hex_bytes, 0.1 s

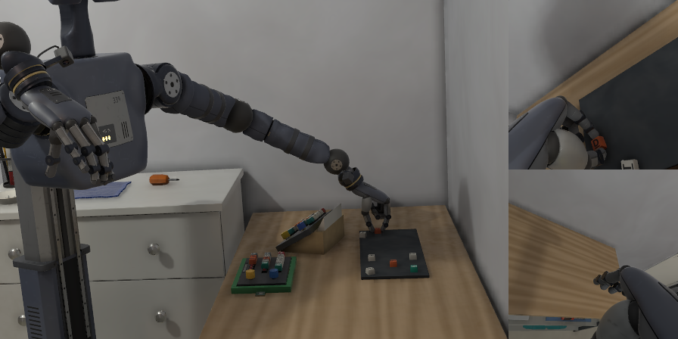R -285 233 1178, 0 100 0, 85 0 -52, 96, tips 15 -12 123, 21 106 124, 4 106 125, -13 107 122, -28 104 102. L 301 650 2165, 0 100 0, -100 0 -1, 5, tips 15 -33 125, 15 -63 125, 6 -44 74, -10 -40 66, -21 -39 60. Base. Camera 675, -2 21 98, 100 7 0

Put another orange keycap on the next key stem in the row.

800800800800800800000800800800800800800800800800800800800800800800800800800800800800FFF8008008008008008008057FF7EC8008007F37FD8007EC800800800
